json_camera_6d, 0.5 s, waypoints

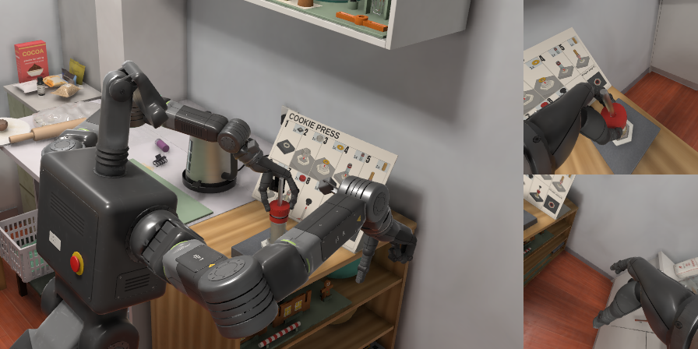R 233 178 1354, -5 88 47, 76 -28 59, 96, tips 15 -12 123, 23 106 124, 6 106 125, -10 40 66, -21 39 60. L 47 82 1848, 8 99 11, -95 11 -30, 47, tips 15 -15 124, 25 -77 126, 7 -78 125, -10 -41 57, -22 -41 51. Base. Camera 1114, 4 -88 -47
{"right": {"position": [0.233, 0.178, 1.354], "rotation": [-0.650, -0.386, 0.654, 0.758, -0.276, 0.591], "gripper": 0.096, "thumb": [0.015, -0.012, 0.123], "index": [0.023, 0.106, 0.124], "middle": [0.006, 0.106, 0.125], "ring": [-0.010, 0.040, 0.066], "little": [-0.021, 0.039, 0.060]}, "left": {"position": [0.047, 0.082, 1.848], "rotation": [0.309, 0.082, -0.948, -0.948, 0.106, -0.300], "gripper": 0.047, "thumb": [0.015, -0.015, 0.124], "index": [0.025, -0.077, 0.126], "middle": [0.007, -0.078, 0.125], "ring": [-0.010, -0.041, 0.057], "little": [-0.022, -0.041, 0.051]}, "base": [0.000, 0.000, 0.000]}

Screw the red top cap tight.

{"right": {"position": [0.233, 0.178, 1.354], "rotation": [-0.650, -0.384, 0.655, 0.758, -0.276, 0.590], "gripper": 0.096, "thumb": [0.015, -0.012, 0.123], "index": [0.023, 0.106, 0.124], "middle": [0.005, 0.106, 0.125], "ring": [-0.010, 0.040, 0.066], "little": [-0.021, 0.039, 0.060]}, "left": {"position": [0.048, 0.083, 1.849], "rotation": [-0.372, 0.025, -0.928, -0.902, -0.245, 0.355], "gripper": 0.032, "thumb": [0.017, -0.044, 0.117], "index": [0.022, -0.059, 0.122], "middle": [0.006, -0.064, 0.122], "ring": [-0.010, -0.041, 0.057], "little": [-0.021, -0.041, 0.052]}, "base": [0.000, 0.000, 0.000]}
